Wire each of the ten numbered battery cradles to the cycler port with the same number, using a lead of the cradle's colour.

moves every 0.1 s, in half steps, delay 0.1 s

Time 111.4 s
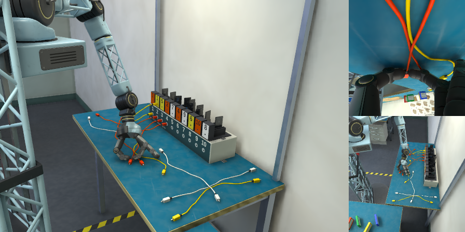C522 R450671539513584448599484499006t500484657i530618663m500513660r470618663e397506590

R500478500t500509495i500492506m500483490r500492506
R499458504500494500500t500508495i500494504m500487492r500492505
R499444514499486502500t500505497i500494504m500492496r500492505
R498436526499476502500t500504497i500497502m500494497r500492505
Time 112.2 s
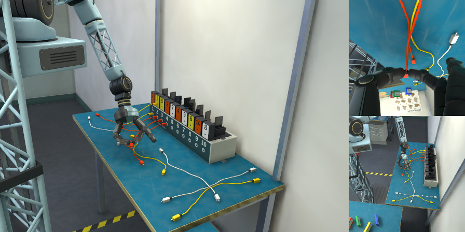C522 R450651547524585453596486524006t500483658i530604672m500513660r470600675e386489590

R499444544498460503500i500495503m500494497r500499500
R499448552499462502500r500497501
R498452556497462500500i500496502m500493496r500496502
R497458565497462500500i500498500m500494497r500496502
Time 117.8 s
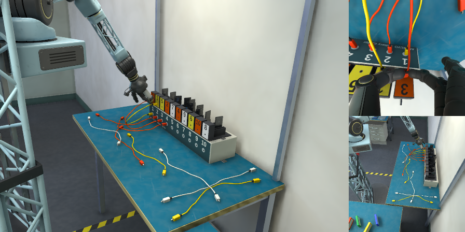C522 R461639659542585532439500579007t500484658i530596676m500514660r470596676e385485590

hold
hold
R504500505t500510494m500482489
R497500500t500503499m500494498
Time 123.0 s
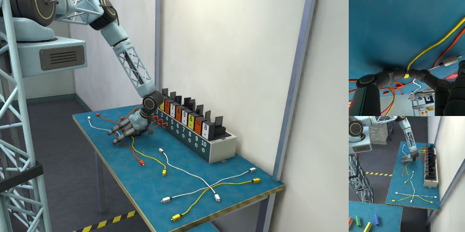C522 R441670602455584530427485434007t500484658i530625657m500514661r470624657e412513588

Rt500507495i500493506m500486491r500495505
Rt500510494i500493506m500481489r500493506
Ri500492506r500492506
Rt500511494i500492506r500492506
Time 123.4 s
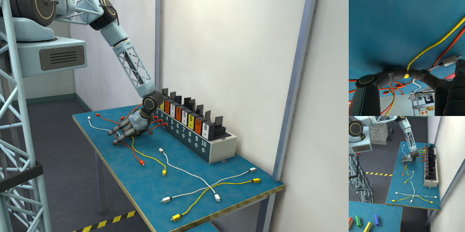C522 R441670602455584530427484434006t500484658i530620661m500514660r470617663e412513588

R500500500i500492506r500492506
R500486500t500510494i500492506m500483490r500492505
R501472498500502500500t500509495m500484491r500492505
R506462499500514500500i500492505m500485491r500492505e495466504
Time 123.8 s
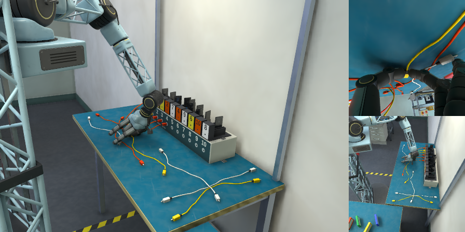C522 R441668602455584530426484434006t500484658i530612667m500513660r470608669e411511588

R508462499499526502500i500492505m500486492r500492505
R511468498499534504500t500509495i500492505r500492505
R511476498499538504500t500508495i500492505r500494503
R512484497499538504500i500492504m500487493
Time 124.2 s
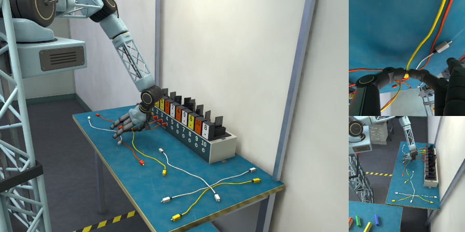C522 R443662602460584537416482449006t500484658i530605672m500513660r470600674e412505588

R511484498500538503500
R511486498499538504500i500496502r500498501
R511488498498538503500i500496502r500497501
R511488498500538503500
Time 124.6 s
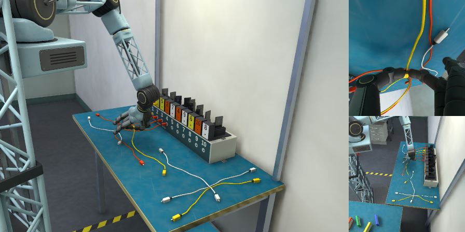C522 R446658602471583547405479477006t500484658i530597675m500513660r470597676e416498587

R510488497500538503500
R514488498500538503500e507482498
R513488500500538503500e504482498
R514490498500538503500e501486498
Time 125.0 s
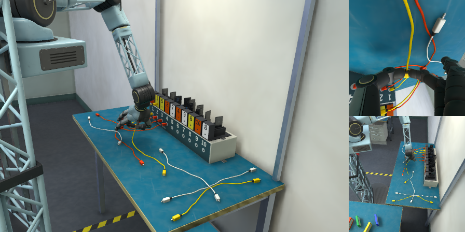C522 R449656602481582553403477500006t500484658i530595676m500513660r470595676e417494587

R514492498500538503500
R517490498500538503500
R518490499502538504500
R520492497502538504500
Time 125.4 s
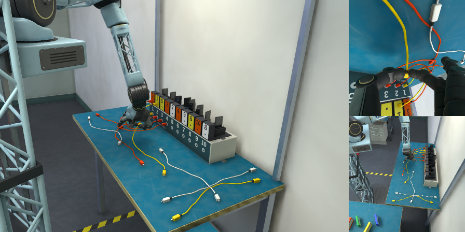C522 R452654602496582557408475530006t500484658i530595677m500513660r470595676e419490586

R522494497502538504500
R524494498502538501500
R528494496502538501500
R534496495503538502500
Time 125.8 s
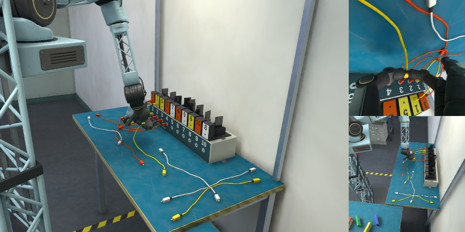C522 R457653601508581558418473550006t500484658i530595677m500513660r470595676e420488586

R541500495503538502500
R552508494502538501500
R561514495502534501500
R562522494502524501500
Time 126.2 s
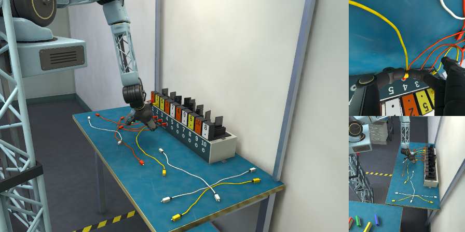C522 R467654600522581555435470570006t500484658i530595677m500513660r470595676e422488585

R561526495503516500500
R548526499
R531522506
R515512506
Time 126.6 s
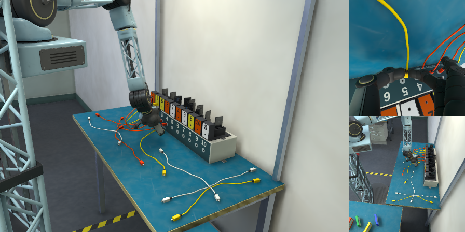C522 R478659600527580554442469576006t500484658i530595677m500513660r470595676e429493583

R506504502
hold
hold
R511500506499502502500
R522498511499504502500
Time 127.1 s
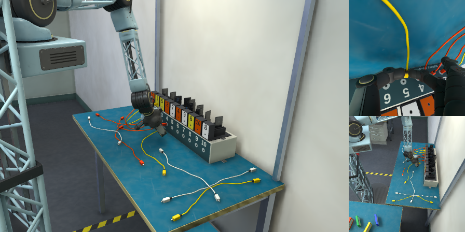C522 R479660600527580554442469576006t500484658i530595677m500513660r470595676e431494583

R530498517499504502500
R530498517499504502500
R528498516
R522498514m500488494
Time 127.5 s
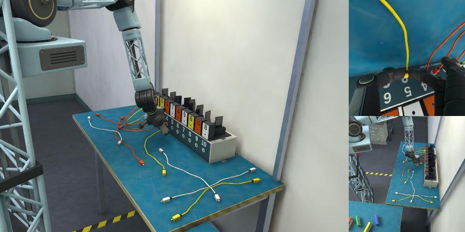C522 R484660603528581552445469577006t500484658i530595677m500513660r470595676e434493581

R516500509
R512498507
R509500504
R508500503
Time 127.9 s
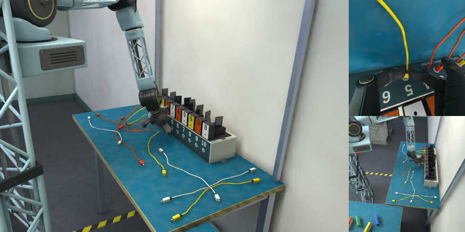C522 R488660605528581552445469578006t500484658i530595677m500513661r470595676e436493580

hold
R503498502
hold
hold
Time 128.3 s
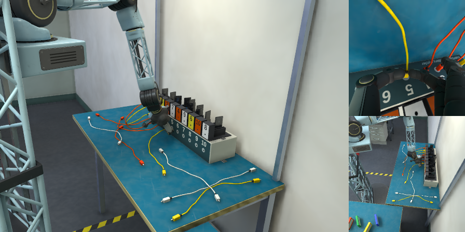C522 R489660606528581552445469578006t500484658i530595677m500513661r470595676e437493580

R506500505500498500500t500510494i500501499m500486492r500501500
R511502508500496500500t500514490m500479486r500502499
R514502511501496498500t500515490m500477485r500501500
R515500514501496498500t500516490m500476485
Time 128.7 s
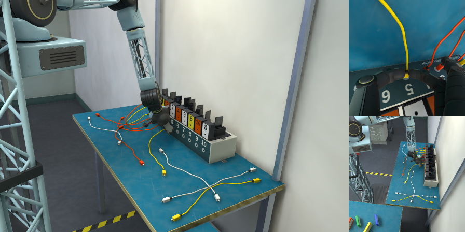C522 R490660606527581552444469577006t500484658i530595676m500513661r470596676e437493580

R516500515501494498500i500499500r500499500
R518500516501494498500
R516500512501496498500m500475484
hold
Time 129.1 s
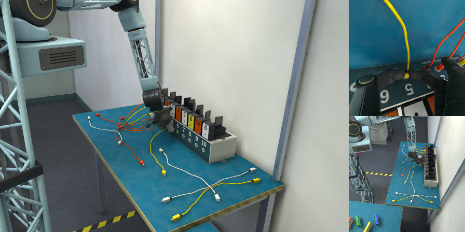C522 R491660607526580553441469575007t500484658i530595676m500514661r470595676e438494579

hold
R505500506t500508496m500486493
R498500503t500500501m500499500
R494500501t500499500m500501500
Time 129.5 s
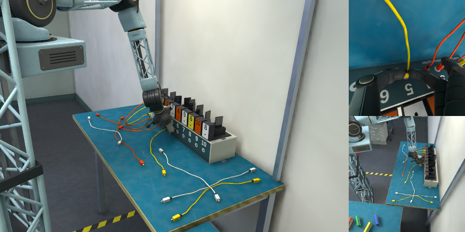C522 R491660607526580554441469575006t500484658i530594676m500514661r470595676e438494580

R494500498500498500500
R492492491t500499499m500502500
R486480482t500498500i500502499m500502500r500502499
R486464472500502500500t500497500i500512494m500503500r500512494
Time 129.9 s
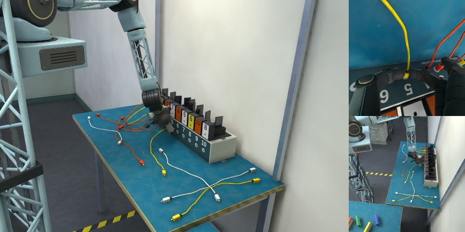C522 R490659607526580554440469574008t500483658i530594676m500515661r470595676e437494580

R489458457499506502500t500498500i500520489m500502499r500517491
R496468435497514500500m500501499r500517490
R500484413497524500500i500518488r500516489
R500500400494532501500r500513490
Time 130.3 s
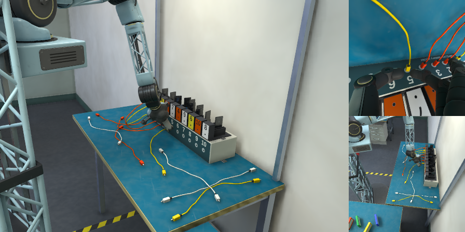C522 R488652598528580552444470577013t500481658i530611667m500517660r470610668e436486580

R501504398493536502500i500509493r500510492
R502506407493538502500i500505496r500506495
R503506415493538502500
R502506424493538502500
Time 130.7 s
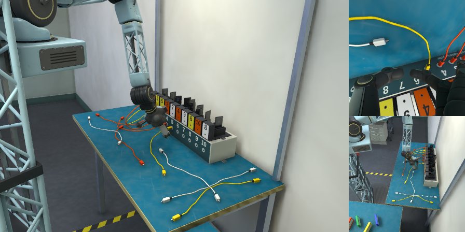C522 R488652578538583541465472589013t500481658i530623658m500517660r470623658e437486579

R501506428493538502500r500501499
R500504433495540504500
R501504436495540504500
R501504441494538505500
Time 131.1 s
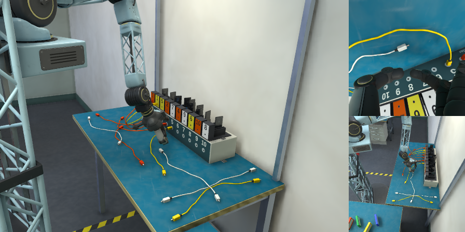C522 R489654561546585524495475597013t500481658i530625657m500517660r470624657e437486579

R501504446494538505500
R501502451495538506500
R500502453496538505500
R503502455496538505500
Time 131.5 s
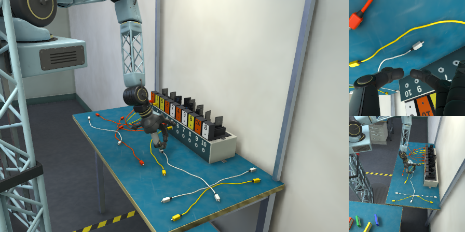C522 R489655550547587511518478596013t500481658i530625657m500517660r470624657e439485578

R501504458495538506500
R501502461497538508500
R500502463498540506500
R502502464498540506500
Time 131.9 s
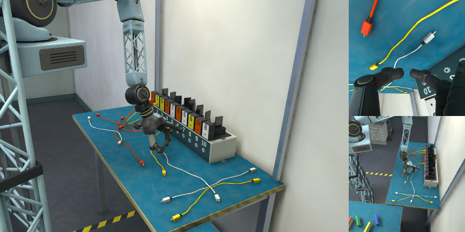C522 R489655541545589496544481588013t500481658i530625657m500517660r470624657e442483577

R500502467498538506500
R501502468498538506500
R501502468500538507500
R503502470500538507500
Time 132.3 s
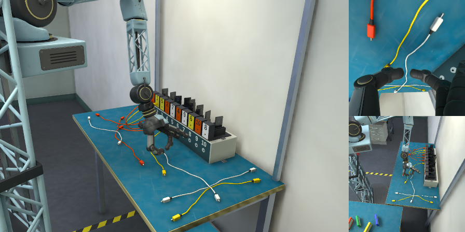C522 R489656534538591484568484572013t500481658i530625657m500517660r470624657e444482575

R503500470500538507500
R500502470500538507500
R500502473502538507500
R502504471502538507500
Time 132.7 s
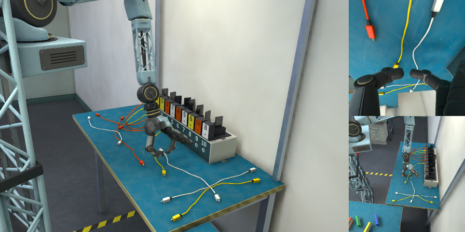C522 R489656528528593475585488551013t500481658i530625657m500517660r470624657e449481572

R503506470502538507500
R500508470502538507500
R500514473504534505500
R502522481502524504500
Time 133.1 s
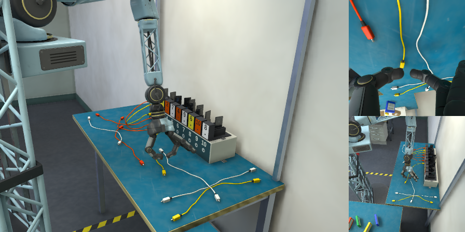C522 R489657522516594471596491526013t500481658i530625657m500517660r470624657e456481568

R501528488500514503500
R498520496
hold
R500500500
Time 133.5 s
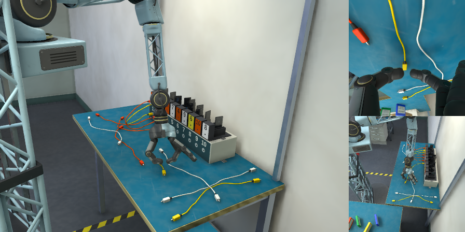C522 R489662519510595470599493513013t500481658i530625657m500517660r470624657e460486566

hold
R500502500
R497506498494500495500
R496510499488498493500
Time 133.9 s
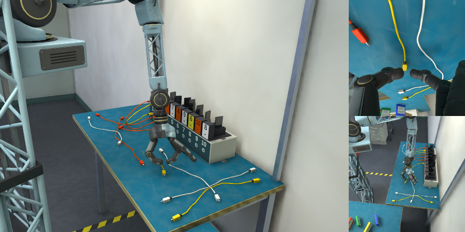C522 R489662519511595470599493513013t500481658i530625657m500517660r470624657e460486566

R495512504483496490500
R496512505481496488500
R497516500480496487500e361586566
R497522500480494487500e365596551
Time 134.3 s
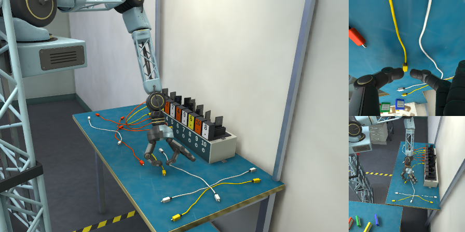C522 R488665519516590461598489516013t500481658i530625657m500517660r470624657e440497579

R497526500483494490500e388592534
R497526500e434566515
R501522498t500503500m500496500
Rt500505500m500495500
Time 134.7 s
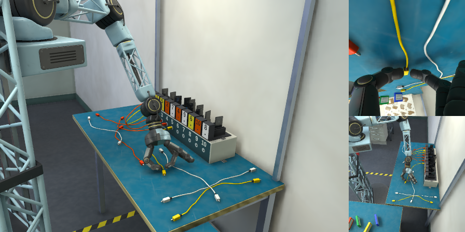C522 R487670518523584451597485520013t500481658i530625657m500517660r470624657e419514586

R500504500m500495500
Rt500504500m500495500
Rt500500499m500496498
Rt500504497i500497503m500488493r500496503
